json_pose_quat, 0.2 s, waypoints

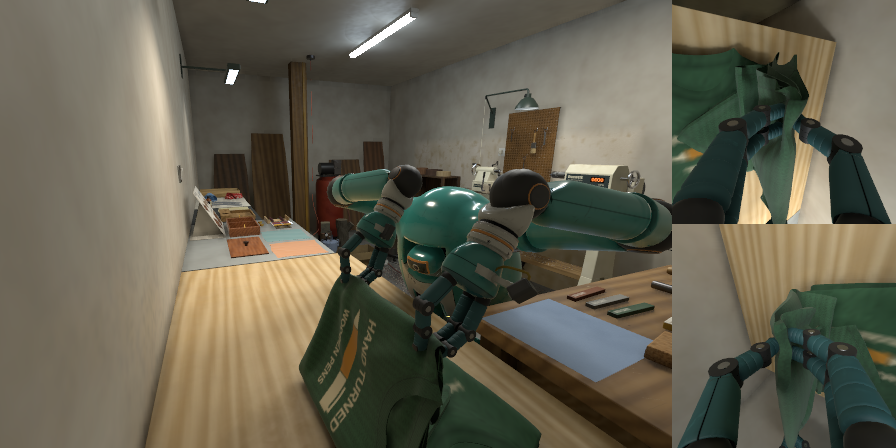R 570 142 221, 57 -8 -82, -79 25 -57, 4, tips 0 -11 145, 12 9 146, -12 10 146. L 635 387 223, 55 -15 -82, 79 -22 57, 3, tips 0 15 146, 12 -5 147, -12 -6 146. Base. Camera 970 621 474, -59 -78 -21, -80 60 0
{"right": {"position": [0.570, 0.142, 0.221], "rotation": [0.211, -0.576, 0.761, -0.212], "gripper": 0.004, "thumb": [0.000, -0.011, 0.145], "index": [0.012, 0.009, 0.146], "middle": [-0.012, 0.010, 0.146]}, "left": {"position": [0.635, 0.387, 0.223], "rotation": [0.236, 0.760, 0.579, 0.179], "gripper": 0.003, "thumb": [0.000, 0.015, 0.146], "index": [0.012, -0.005, 0.147], "middle": [-0.012, -0.006, 0.146]}, "base": [0.000, 0.000, 0.000]}

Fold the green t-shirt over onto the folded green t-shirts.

{"right": {"position": [0.557, 0.146, 0.206], "rotation": [0.203, -0.575, 0.762, -0.217], "gripper": 0.000, "thumb": [0.000, 0.012, 0.132], "index": [0.012, -0.009, 0.137], "middle": [-0.012, -0.009, 0.137]}, "left": {"position": [0.620, 0.391, 0.209], "rotation": [0.237, 0.760, 0.579, 0.179], "gripper": 0.000, "thumb": [0.000, -0.011, 0.131], "index": [0.012, 0.017, 0.135], "middle": [-0.012, 0.012, 0.136]}}
